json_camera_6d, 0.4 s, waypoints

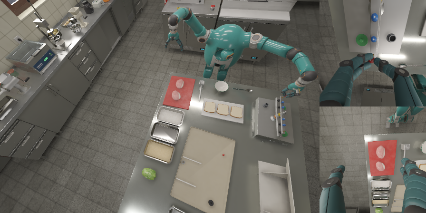R 126 -521 1177, 12 46 88, 95 22 -24, 126, tips 0 -75 146, 12 74 147, -12 74 147. L 1042 -95 1096, 17 46 87, -93 -22 30, 2, tips 0 10 145, 12 -7 146, -12 -10 146. Base. Camera 1257, -12 -46 -88
{"right": {"position": [0.126, -0.521, 1.177], "rotation": [0.299, -0.863, 0.407, 0.947, 0.217, -0.237], "gripper": 0.126, "thumb": [0.000, -0.075, 0.146], "index": [0.012, 0.074, 0.147], "middle": [-0.012, 0.074, 0.147]}, "left": {"position": [1.042, -0.095, 1.096], "rotation": [-0.332, 0.859, -0.390, -0.928, -0.223, 0.300], "gripper": 0.002, "thumb": [0.000, 0.010, 0.145], "index": [0.012, -0.007, 0.146], "middle": [-0.012, -0.010, 0.146]}, "base": [0.000, 0.000, 0.000]}

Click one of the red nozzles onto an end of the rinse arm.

{"right": {"position": [0.126, -0.522, 1.178], "rotation": [0.299, -0.864, 0.406, 0.947, 0.216, -0.237], "gripper": 0.126, "thumb": [0.000, -0.075, 0.146], "index": [0.012, 0.074, 0.147], "middle": [-0.012, 0.074, 0.147]}, "left": {"position": [1.042, -0.096, 1.094], "rotation": [-0.329, 0.862, -0.386, -0.928, -0.218, 0.303], "gripper": 0.000, "thumb": [0.000, 0.005, 0.143], "index": [0.012, -0.003, 0.144], "middle": [-0.012, -0.006, 0.145]}, "base": [0.000, 0.000, 0.000]}
